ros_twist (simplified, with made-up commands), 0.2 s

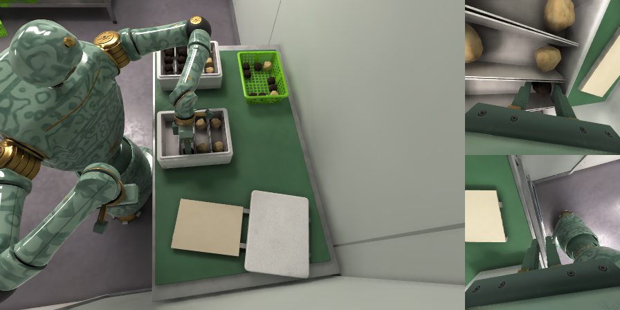R 427 -206 159, 0 0 -100, -87 -50 -1, 14. L 482 71 75, 19 -34 -92, 46 -80 39, 41. Base. Camera 720 -266 921, -8 41 -91, 92 38 9

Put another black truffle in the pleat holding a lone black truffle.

right_twist: {linear: {x: 0.000, y: 0.000, z: 0.000}, angular: {x: 0.00, y: 0.00, z: 0.00}}
right_gripper: {position: 0.014}
left_twist: {linear: {x: -0.017, y: 0.057, z: 0.125}, angular: {x: 0.00, y: 0.00, z: 0.00}}
left_gripper: {position: 0.041}
cmd_vel: {linear: {x: 0.000, y: 0.000}, angular: {z: 0.00}}
